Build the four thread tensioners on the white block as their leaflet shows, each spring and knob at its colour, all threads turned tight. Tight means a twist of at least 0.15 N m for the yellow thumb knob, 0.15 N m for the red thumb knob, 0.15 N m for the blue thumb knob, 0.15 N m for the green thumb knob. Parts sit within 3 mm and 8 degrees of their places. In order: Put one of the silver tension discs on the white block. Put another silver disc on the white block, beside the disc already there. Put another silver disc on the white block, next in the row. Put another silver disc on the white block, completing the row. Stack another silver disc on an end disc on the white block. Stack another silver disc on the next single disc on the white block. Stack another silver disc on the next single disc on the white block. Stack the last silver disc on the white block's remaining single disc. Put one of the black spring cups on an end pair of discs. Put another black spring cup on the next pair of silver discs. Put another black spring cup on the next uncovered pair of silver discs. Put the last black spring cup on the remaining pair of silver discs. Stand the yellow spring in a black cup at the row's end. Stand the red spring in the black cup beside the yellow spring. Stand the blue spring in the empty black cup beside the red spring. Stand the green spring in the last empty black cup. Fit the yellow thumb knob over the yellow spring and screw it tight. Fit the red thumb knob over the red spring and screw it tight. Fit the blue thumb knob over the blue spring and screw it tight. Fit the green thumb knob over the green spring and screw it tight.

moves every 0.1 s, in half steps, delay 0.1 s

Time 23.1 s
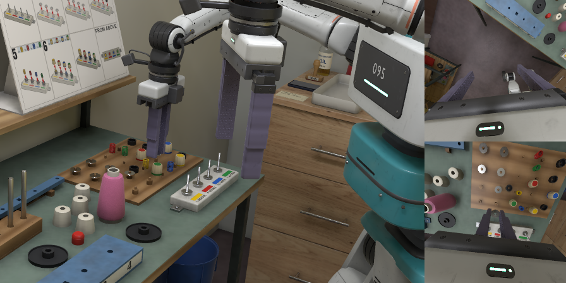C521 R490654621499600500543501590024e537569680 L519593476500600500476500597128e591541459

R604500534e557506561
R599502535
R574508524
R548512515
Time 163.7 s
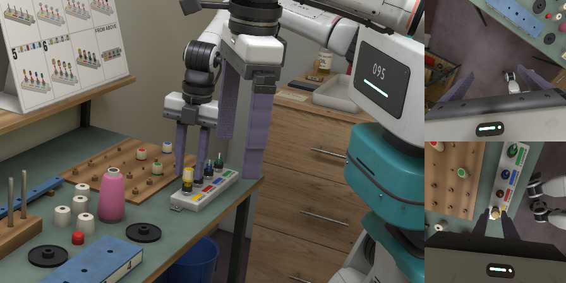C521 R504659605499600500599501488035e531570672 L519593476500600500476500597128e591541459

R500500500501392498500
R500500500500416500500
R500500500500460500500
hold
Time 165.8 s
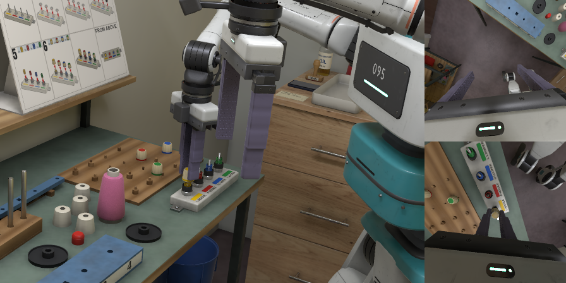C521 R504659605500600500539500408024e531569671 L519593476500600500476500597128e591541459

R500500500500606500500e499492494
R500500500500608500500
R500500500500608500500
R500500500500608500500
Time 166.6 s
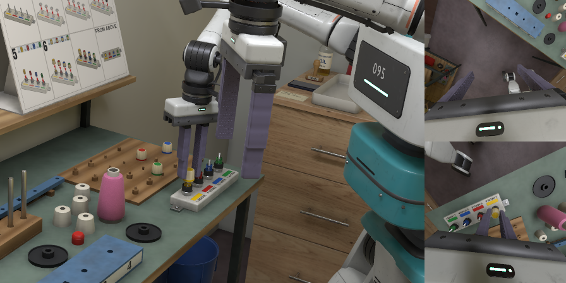C521 R504659605500600500411500455025e531567671 L519593476500600500476500597128e591541459

R500502500500584500500e499492494
R500502500501542498500
hold
hold
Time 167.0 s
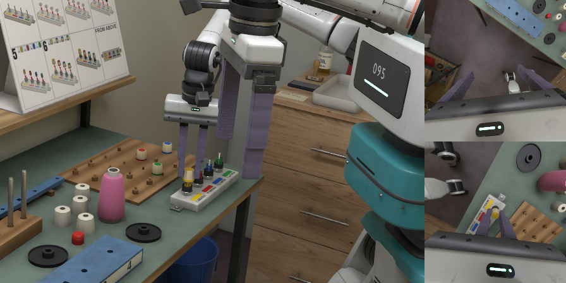C521 R504659605500600500400500502024e531566670 L519593476500600500476500597128e591541459

R500502500500502500511
hold
hold
hold
hold
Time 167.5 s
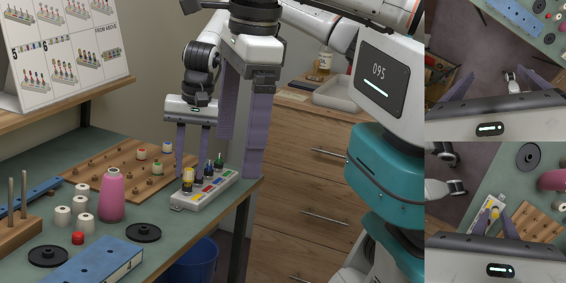C521 R504659605500600500400500503035e531566670 L519593476500600500476500597128e591541459

hold
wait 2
R498478503500490500500
R493460510500478500500
R486468522500450500500
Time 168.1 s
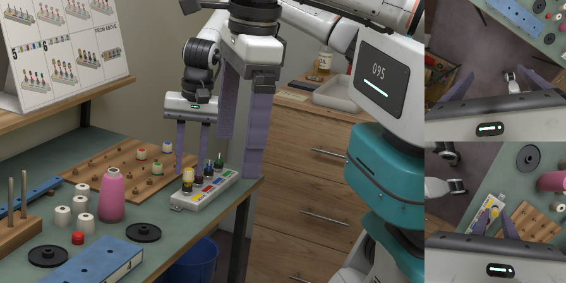C521 R503655606500600500400500495035e532564671 L519593476500600500476500597128e591541459

R481486533500422500500
R477498538500408500500
R477500538500404500500e514510522
R477500538500404500500e513506519
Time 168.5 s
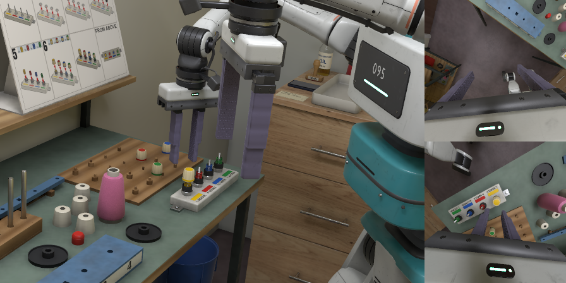C521 R499653612500600500418500443035e534566675 L519593476500600500476500597128e591541459

R476500540500406500500
R476500540500406500500
R477500538500404500500
R476500537500404500500
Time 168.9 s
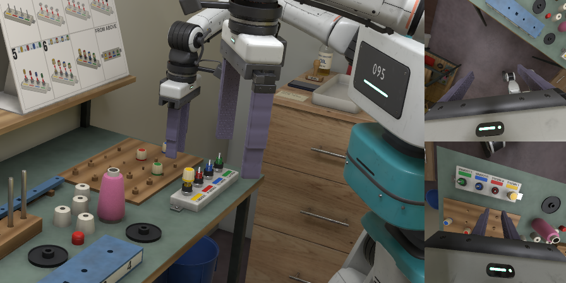C521 R493653622500600500484500401035e537569681 L519593476500600500476500597128e591541459

R476500540500406500500e509504511
R476500540499406502500
R477500538499404502500
R477500538502404501500
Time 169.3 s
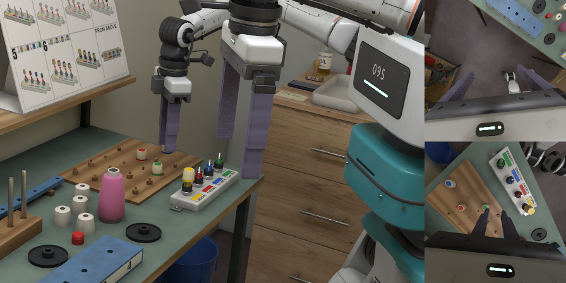C521 R489653629500600499545499411035e539570683 L519593476500600500476500597128e591541459

R477500538502406501503
R477500538500406500500e505502506
R477500538500404500500
R476500540500404500500
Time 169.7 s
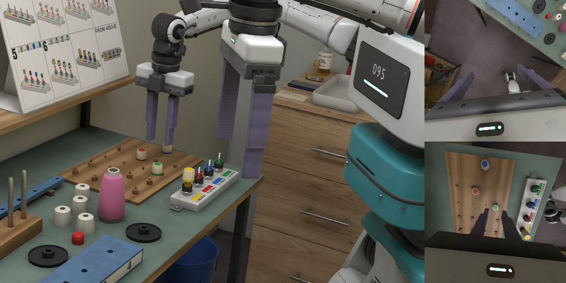C521 R484653638500600500593500462038e541572685 L519593476500600500476500597128e591541459

R476502540500406500500
R476500537500406500500
R477500538502406501500
R477506538502406501500e500502500
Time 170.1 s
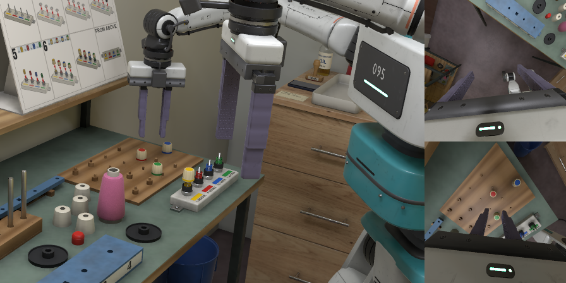C521 R478653647500600500592500540038e541575686 L519593476500600500476500597128e591541459

R477514538500406500500e497504498
R478532534500412500500e495512496
R482552529500426500500e494518495
R489554519502454501500
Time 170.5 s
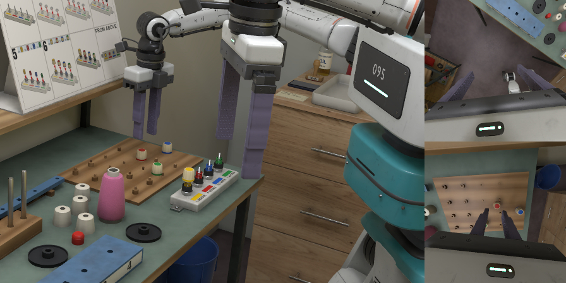C521 R474658654500600500555500584038e541576686 L519593476500600500476500597128e591541459

R495544506
R499526502
R500508500500500500500
hold
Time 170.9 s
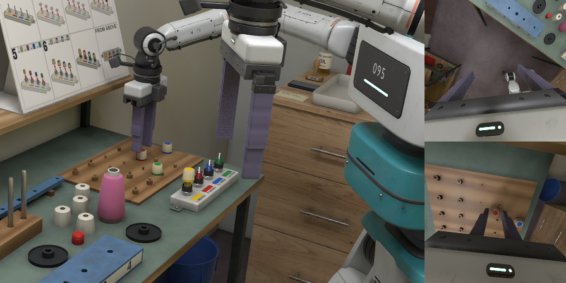C521 R473666656500600500543500590038e539579685 L519593476500600500476500597128e591541459

hold
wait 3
R502510501
R502518501
R502522501
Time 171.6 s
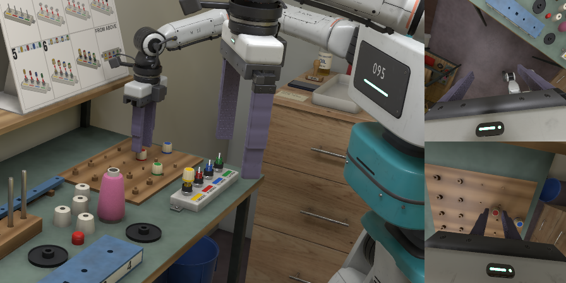C521 R473668656500600500543500591038e539580685 L519593476500600500476500597128e591541459

R500518500
R500510500
hold
hold
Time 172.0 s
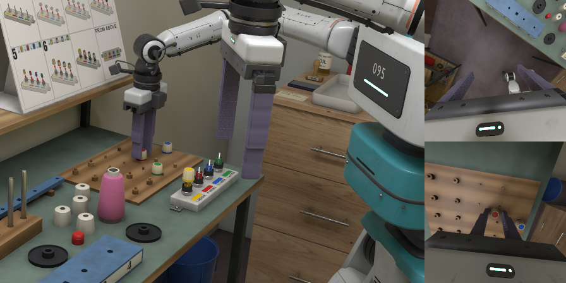C521 R473671656500600500543500590038e539581684 L519593476500600500476500597128e591541459

R500500500500500500462
hold
hold
hold
hold
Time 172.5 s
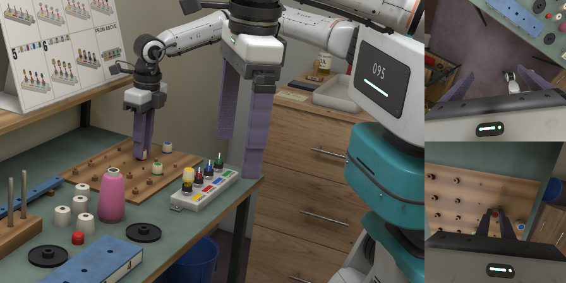C521 R473671656500600500543500590024e539581684 L519593476500600500476500597128e591541459

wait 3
R500478500
R500452500
R500430500
R502420497500496500500
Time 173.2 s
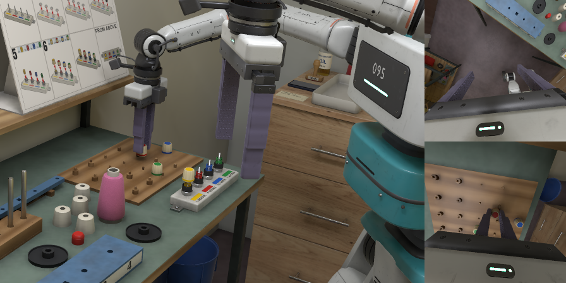C521 R473666656500600500542500591024e540579685 L519593476500600500476500597128e591541459

R521428478500480500500
R541446458500462500500
R557472442500446500500e515482511
R564492433500436497500e510490507
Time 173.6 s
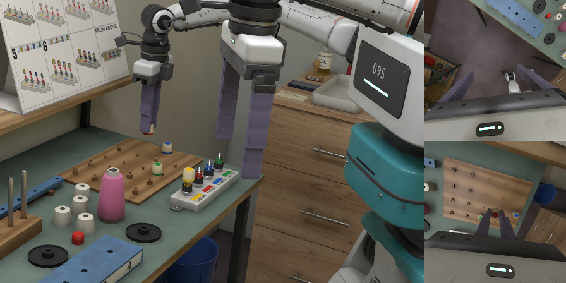C521 R479650649499600500523500597024e544574689 L519593476500600500476500597128e591541459

R567500428500434497500e505496504
R568500426500434497500
R568500426498434499500
R569500429498434499500
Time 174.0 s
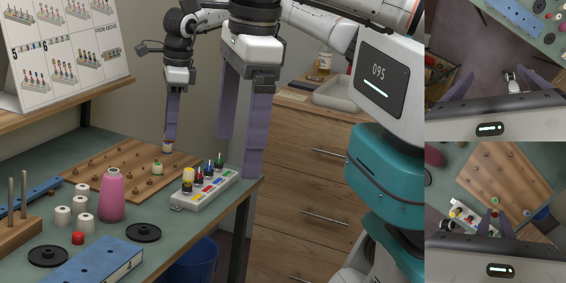C521 R492649636499600500480500598024e544573689 L519593476500600500476500597128e591541459

R566500429498434499500
R561502436501440498500
R543512455501458498500
R523522475498478499500
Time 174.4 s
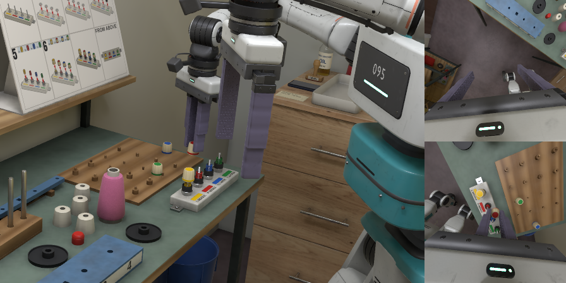C521 R508650619499600501433499574024e541573685 L519593476500600500476500597128e591541460

R510518490
R502506497498498499500
hold
hold
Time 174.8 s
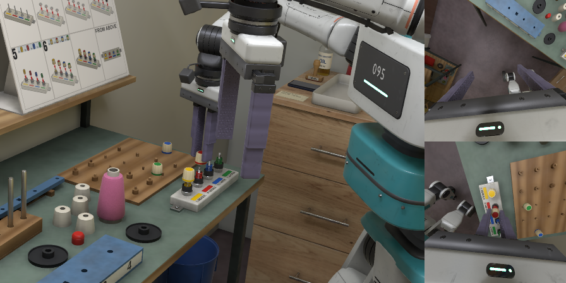C521 R510653617500600500429500570024e540573685 L519593476500600500476500597128e591541460

hold
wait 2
R500506500
R498512499
R497516500
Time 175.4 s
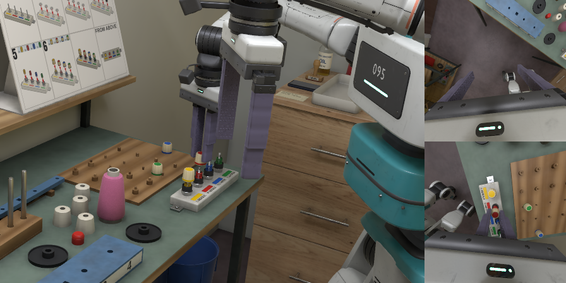C521 R510654617500600500429500570024e540574685 L519593476500600500476500597128e591541459

R500516500
R500516500e500496500
R500514500e500494500
Re498500499
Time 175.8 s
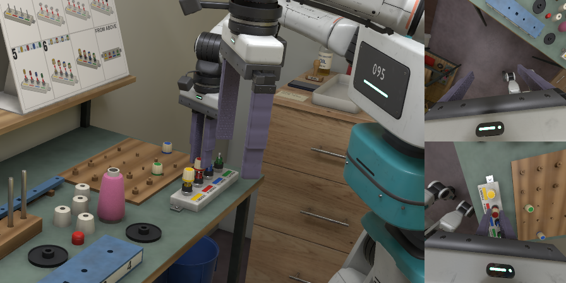C521 R509657617500600500429501570024e540574684 L519593476500600500476500597128e591541459

hold
hold
hold
R500502500500544500500
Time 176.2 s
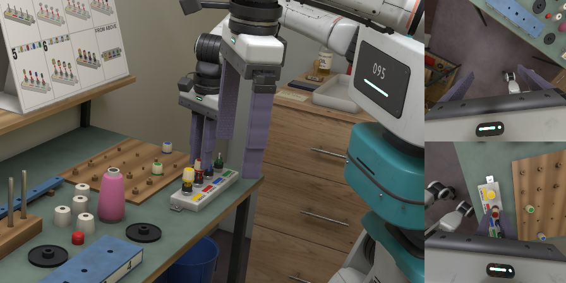C521 R509657617500600500429500570024e539574684 L519593476500600500476500597128e591541459

R500502500500588500500
R499502502500606500500
R499502502500606500500e500496497
R499502502500606500500
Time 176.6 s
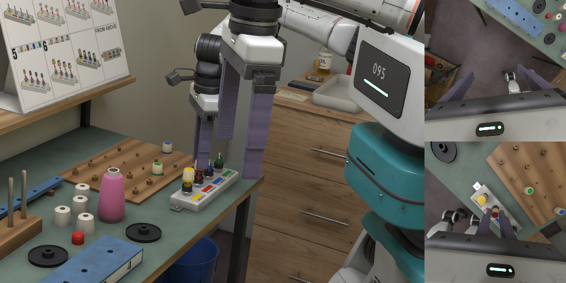C521 R509657617500600500483501599024e540575684 L519593476500600500476500597128e591541459

R499502502500606500500
R499502502500606500500
R499502502500606500500e498496496
R499502502500606500500
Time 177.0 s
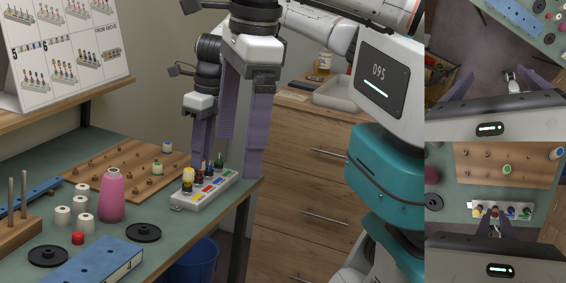C521 R509657617500600500559500581024e540575684 L519593476500600500476500597128e591541459

R499502502500606500500
R499502502500606500500
R499502502500606500500e500492497
R499502502500606500500
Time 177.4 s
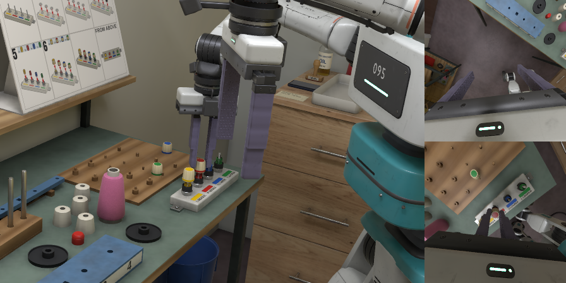C521 R509657617500600500599500514024e540574684 L519593476500600500476500597128e591541459

R499502502500606500500
R499502502500606500500
R499502502500606500500
R499502502500608500500e498498496
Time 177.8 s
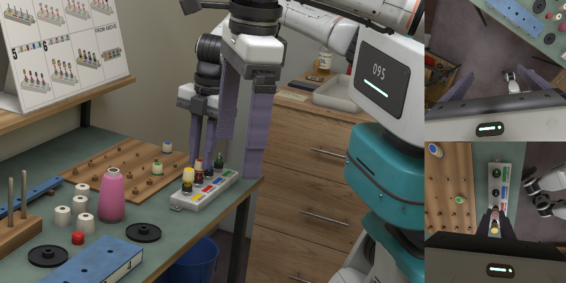C521 R509657617500600500573500432024e540574684 L519593476500600500476500597128e591541459

R499502502500608500500
R499502502500606500500
R499502502500606500500e500496500
R499502502500606500500
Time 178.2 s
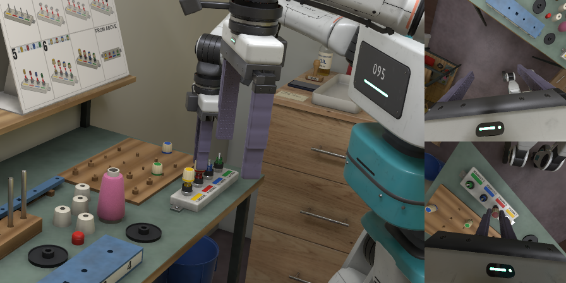C521 R509658617500600500511500401024e539574684 L519593476500600500476500597128e591541459

R499502502500606500500
R499502502500606500500e502494501
R499502502500606500500
R499502502500606500500
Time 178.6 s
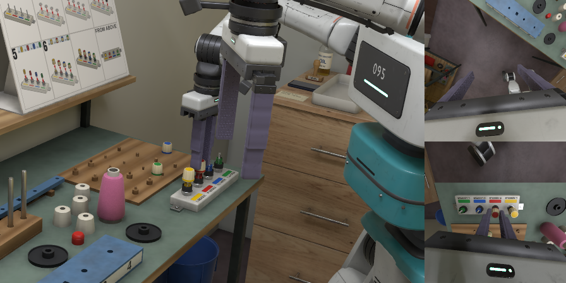C521 R509658617500600500437500423024e539573684 L519593476500600500476500597128e591541459

R499502502500606500500
R499502502500606500500e502494501
R499502502500600500500
R499502502500562500500
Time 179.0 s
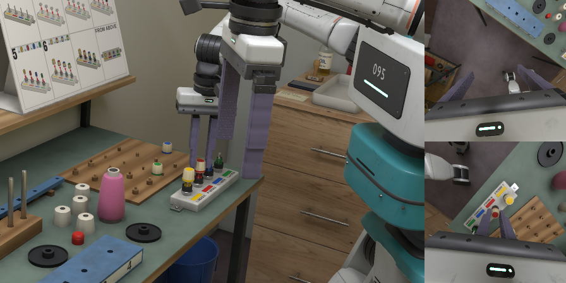C521 R509658617500600500400500491024e540572684 L519593476500600500476500597128e591541459

R499502502500522500500
hold
hold
R499502502502500501511
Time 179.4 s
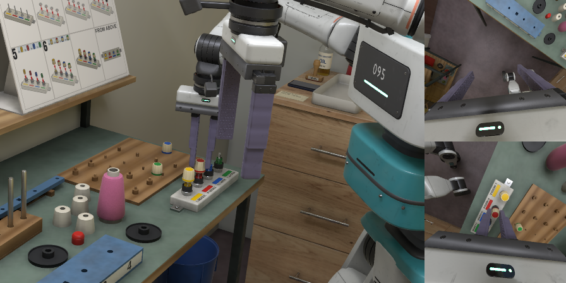C521 R509658617500600499400500510024e540572684 L519593476500600500476500597128e591541459

hold
hold
R500502500500498500500
R501500498500490500500
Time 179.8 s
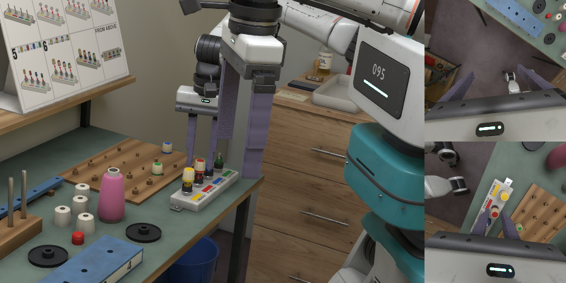C521 R509658617500600500400500510035e539572684 L519593476500600500476500597128e591541460

R501500498500454500500
R500500500500414500500
R500500500500394500500
R500500500500390500500e500498500
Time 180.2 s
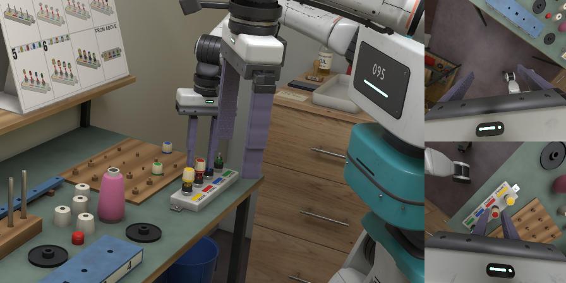C521 R509658617500600500410500457035e539573684 L519593476500600500476500597128e591541459

R500500500500392500500
R500498500500392500500
R500500500500390500500
R500500500500390500500e500498500
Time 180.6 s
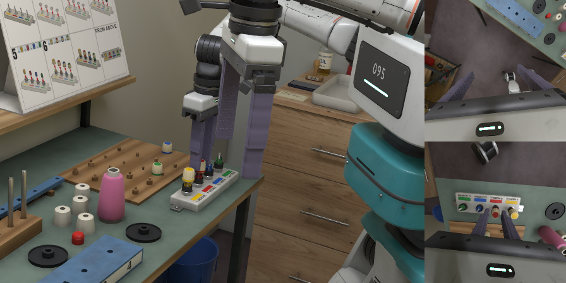C521 R509658617500600500460500408035e539573684 L519593476500600500476500597128e591541459

R500500500500392500500
R500500500500392500500
R500500500500392500500e502498501
R500500500500390500500
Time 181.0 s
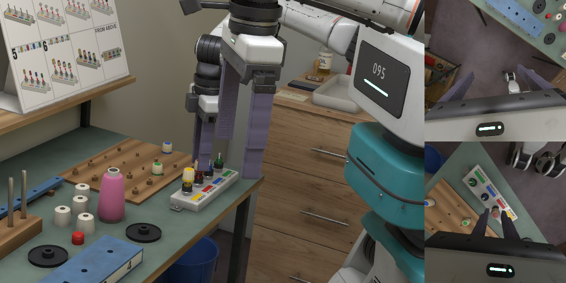C521 R509658617500600500549500413035e539573684 L519593476500600500476500597128e591541459

R500500500500390500500
R500500500500392500500
R500500500500392500500e500498500
R500500500500390500500
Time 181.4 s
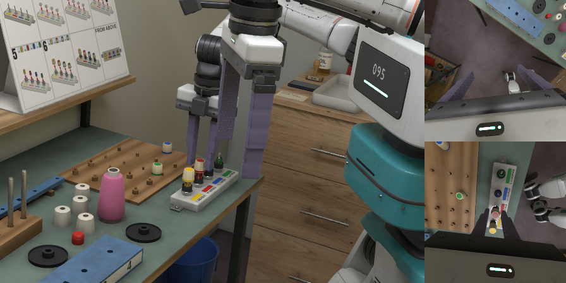C521 R509658617500600500597500477035e540574684 L519593476500600500476500597128e591541459

R500498500500390500500
R500500500501392498500
R500500500501392498500e498498499
R500500500500392500500
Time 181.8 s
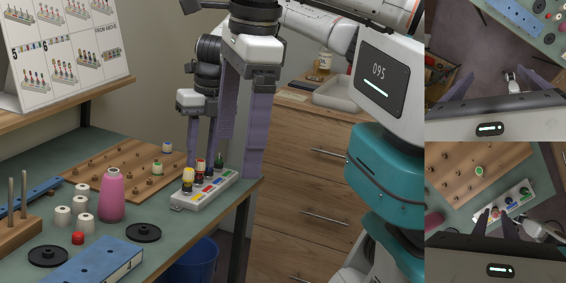C521 R509658617500600500588500547035e539574684 L519593476500600500476500597128e591541459

R500500500500390500500
R500500500500390500500
R498500499500392500500e500498500
R500500500500392500500
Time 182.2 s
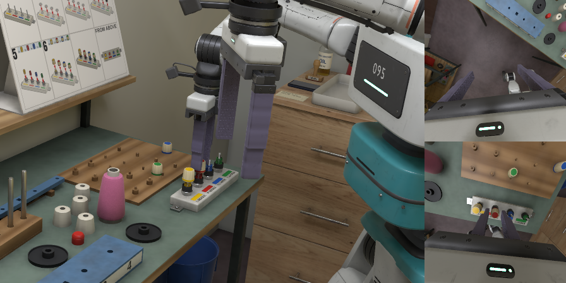C521 R509658617500600500525500597035e540575684 L519593476500600500476500597128e591541459

R500500500500390500500
R500500500500390500500e498498496
R500500500500392500500
R500498500500400500500
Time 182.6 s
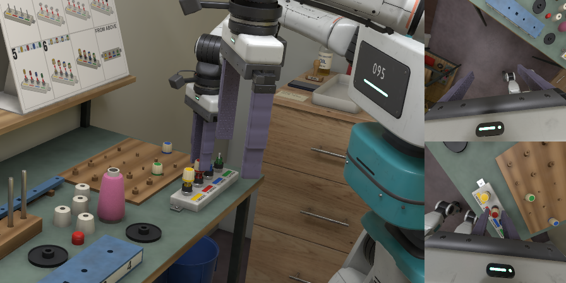C521 R509658617500600500446500584035e540574684 L519593476500600500476500597128e591541459

R502500501500436500500
R500500500
hold
R500500500502500501465
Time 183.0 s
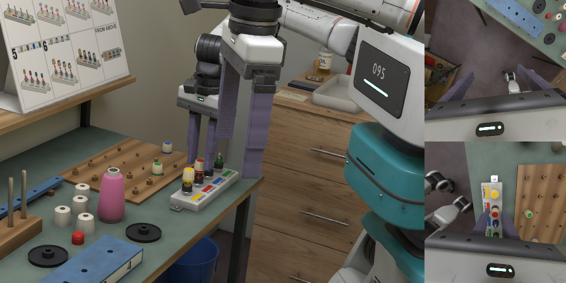C521 R509658617500600499419500558035e540575685 L519593476500600500476500597128e591541459

hold
hold
hold
R500500500500508500500
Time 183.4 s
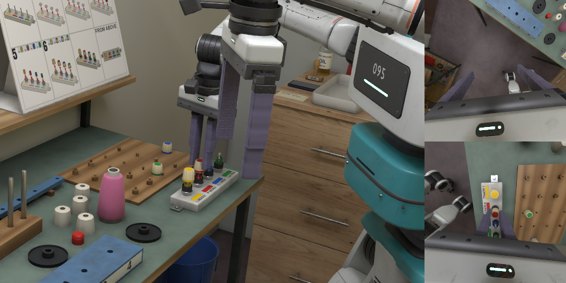C521 R510658617500600500418500558024e540575684 L519593476500600500476500597128e591541459

R500500500500546500500
R500500500500586500500e500496500
R499500502500606500500
R499500502500610500500
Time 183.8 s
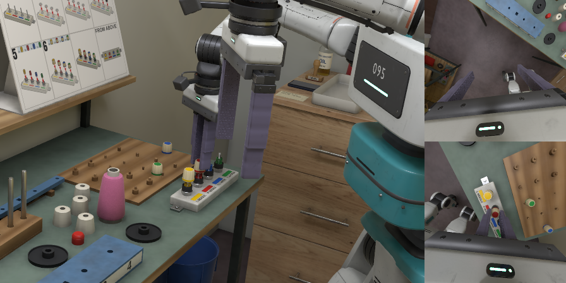C521 R510658617500600500450500587024e539575684 L519593476500600500476500597128e591541459

R499500502500610500500e502494501
R499500502500608500500
R499500502500608500500
R499500502500610500500
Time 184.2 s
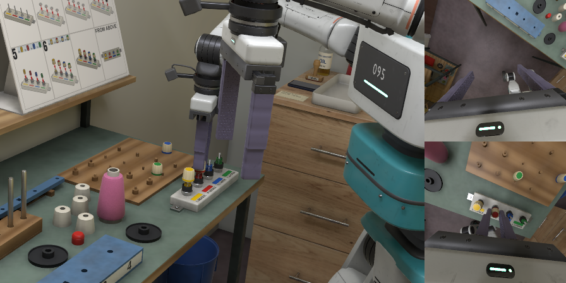C521 R510658617500600500540500592024e539574684 L519593476500600500476500597128e591541459

R499500502500610500500e502494501
R499500502500610500500
R499500502500608500500
R499500502500608500500
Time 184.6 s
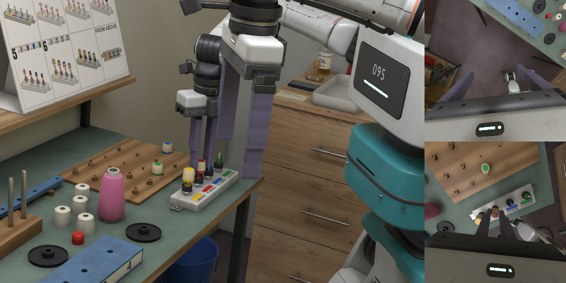C521 R509658617500600500594500533024e539574684 L519593476500600500476500597128e591541459

R499500502502610501500e500496500
R499500502502610501500
R499500502500608500500
R499500502500608500500e502494501
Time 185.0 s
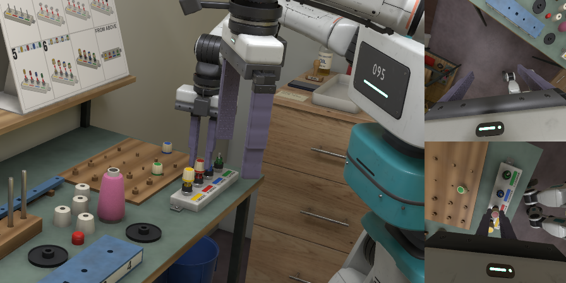C521 R509658617500600500589500454024e540574684 L519593476500600500476500597128e591541460

R499500502502610501500
R500500503500610500500
R500500503500610500500
R499502502501608498500e496496495
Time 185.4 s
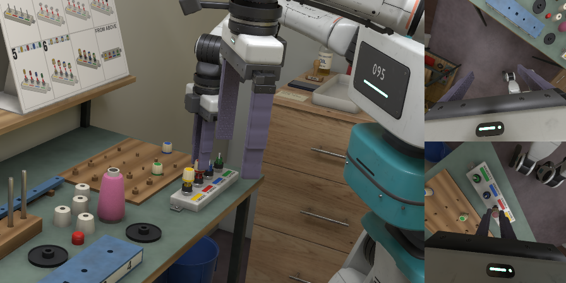C521 R509658617500600499526499403024e540574684 L519593476500600500476500597128e591541459

R500502500501608498500
R500502500502610501500
R500502500502610501500
R500502500500608500500e500492497
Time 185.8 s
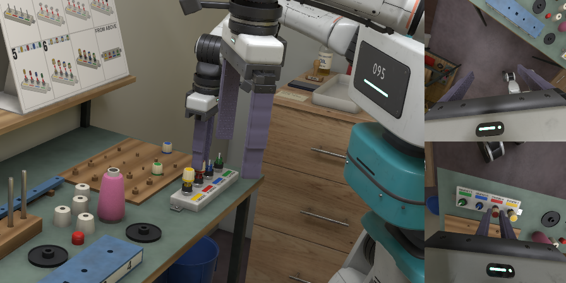C521 R509658617500600500455500410024e540573684 L519593476500600500476500597128e591541459

R500502500500608500500
R500502500500608500500
R500502500500610500500
R500502500500602500500
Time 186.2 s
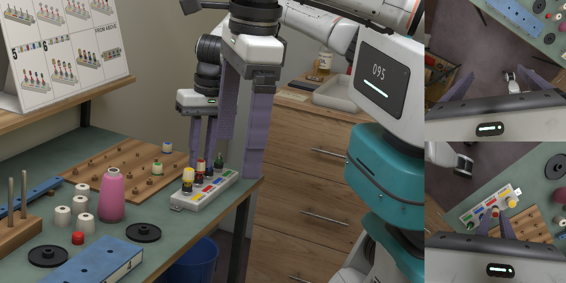C521 R509658617500600500402500481024e539573684 L519593476500600500476500597128e591541459

R500502500500564500500
hold
hold
hold
